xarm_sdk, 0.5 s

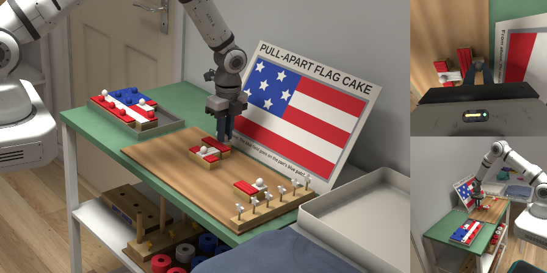R 633 -41 51, 0 0 -100, 97 23 0, 17. Base. Camera -118 -1354 803, 42 79 -45, 89 -44 5
arm.set_servo_cartesian([632.7, -41.2, 51.2, -179.8, 0.1, 103.2])
arm.set_gripper_position(130)
base.move(0.0, 0.0, 0.0)

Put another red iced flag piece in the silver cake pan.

arm.set_servo_cartesian([633.1, -41.2, 86.1, -179.8, 0.1, 103.2])
arm.set_gripper_position(0)
base.move(0.1, 0.0, 0.0)
